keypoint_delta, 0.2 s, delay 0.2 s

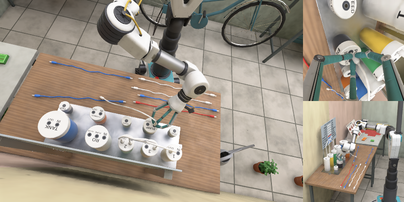R 124 780 202, -45 82 -36, -56 -57 -60, 8, tips 0 -9 198, 10 5 198, -11 4 198. Base. Camera 909, 12 92 38, 99 -13 0

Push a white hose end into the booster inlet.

R500506500498497497503502502t500503499i479495491m522496491 B500500500
